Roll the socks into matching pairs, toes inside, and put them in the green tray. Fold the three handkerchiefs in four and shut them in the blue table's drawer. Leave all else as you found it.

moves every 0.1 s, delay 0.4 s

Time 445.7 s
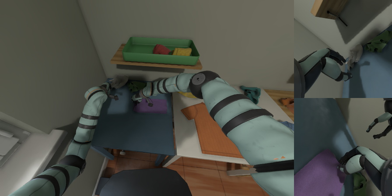C550 R487639359500597524400498507000t513534603i518547604m503546604e553551309 L443615362494593537517537409035t513484605i518437605m503437605e430616261 E497541

R506493499499500501500
R502495499499500501500
hold
hold
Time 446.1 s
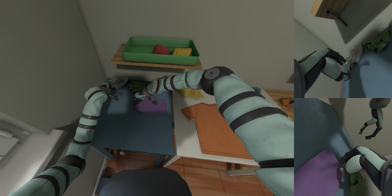C550 R491634359494597522400493507000t513534603i518546604m503546604e559549309 L443615362494593537517537409035t513484605i518437605m503437605e430616261 E497541

R501499498
hold
hold
hold
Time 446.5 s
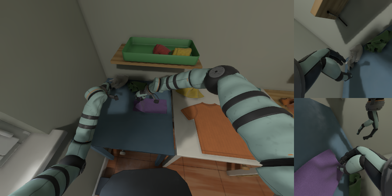C550 R492632359493598521401492506000t513534603i518546604m503546604e561548310 L443615362494593537517537409035t513484605i518437605m503437605e430616261 E497541

R498500499
R495502499500500499500
R492505499500500498500
R490507500500500498500
R489509500499500498500
